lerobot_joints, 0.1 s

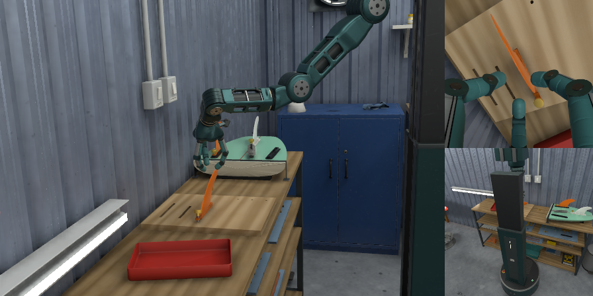R joints -29 41 52 -48 -91 -94, 578 156 173, 5 -13 -99, -51 85 -14, 37, tips 0 -27 152, 23 13 153, -23 13 152. Torso joints 835. Base. Camera 202 1680 587, 21 -95 -22, -98 -20 -4
{"j1.pos": -28.6, "j2.pos": 41.1, "j3.pos": 51.6, "j4.pos": -48.0, "j5.pos": -91.2, "j6.pos": -94.5, "grip.pos": 25, "thumb_x.pos": 0.0, "thumb_y.pos": -27.1, "thumb_z.pos": 152.3, "index_x.pos": 22.6, "index_y.pos": 13.0, "index_z.pos": 152.6, "middle_x.pos": -23.2, "middle_y.pos": 13.4, "middle_z.pos": 152.2, "t1.pos": 834.7, "forward.pos": 0.0, "left.pos": 0.0, "turn_left.pos": 0.0}

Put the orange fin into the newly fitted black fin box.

{"j1.pos": -31.0, "j2.pos": 36.4, "j3.pos": 57.9, "j4.pos": -43.8, "j5.pos": -78.5, "j6.pos": -110.2, "grip.pos": 25, "thumb_x.pos": 0.0, "thumb_y.pos": -27.1, "thumb_z.pos": 152.7, "index_x.pos": 22.7, "index_y.pos": 13.4, "index_z.pos": 152.7, "middle_x.pos": -23.3, "middle_y.pos": 13.3, "middle_z.pos": 152.4, "t1.pos": 834.7, "forward.pos": 0.0, "left.pos": 0.0, "turn_left.pos": 0.0}
